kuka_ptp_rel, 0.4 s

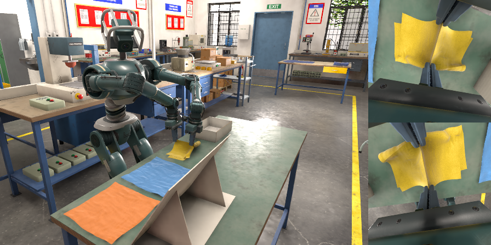R joints 98 10 -120 104 -95 61 -89, 395 -5 57, 11 0 -99, 6 -100 0, 2. L joints 84 5 -102 64 96 -79 -119, 500 -2 58, -12 0 -99, -5 100 1, 2. Torso joints 401. Base. Camera 1122 -1089 621, -50 80 -33, 85 53 1

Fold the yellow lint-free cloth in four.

R: PTP_REL {A1 3.18, A2 1.31, A3 2.46, A4 1.60, A5 3.44, A6 2.37, A7 -1.34}
R: GRIP(2.9)
L: PTP_REL {A1 3.70, A2 0.48, A3 -0.09, A4 1.56, A5 2.96, A6 -1.69, A7 0.54}
L: GRIP(3.2)
SET_torso({t1 -1.8})
